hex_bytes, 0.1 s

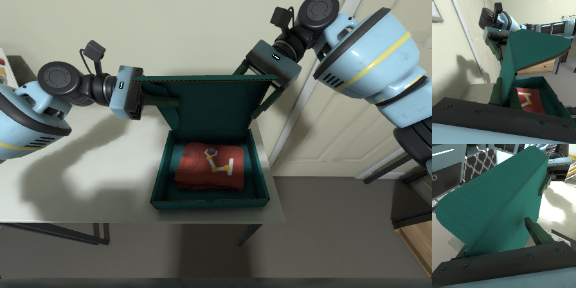R 60 188 303, -68 61 -41, -66 -27 70, 86. L -100 189 312, 97 20 10, 1 38 -93, 9. Base. Head 0 49. Camera 422, 0 75 66, 100 0 0

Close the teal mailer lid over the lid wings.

8008038037CB8178124A3800800800800800800F42800800800800800
